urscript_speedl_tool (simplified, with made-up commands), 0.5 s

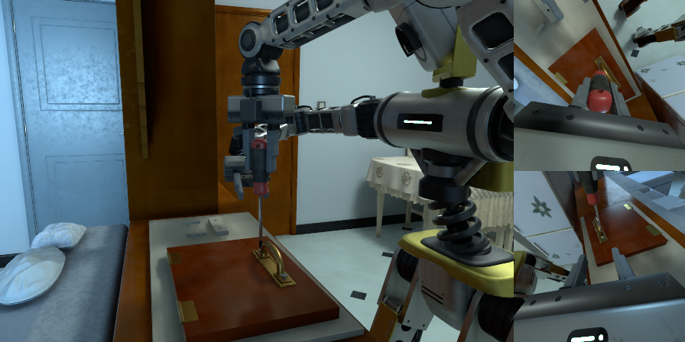R -8 184 763, 16 41 -90, -98 0 -17, 45. L 7 99 625, 0 100 -1, 87 0 -50, 33. Base. Camera 298, 0 17 98, 100 0 0

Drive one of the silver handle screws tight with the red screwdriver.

right: speedl(in_tool([0.000, 0.000, 0.000, 0.00, 0.00, 0.00]), a=5)
right: rq_move(150)
left: speedl(in_tool([-0.002, 0.001, 0.016, 0.00, 0.01, -0.45]), a=5)
left: rq_move(255)
set_base([0.000, 0.000, 0.000])
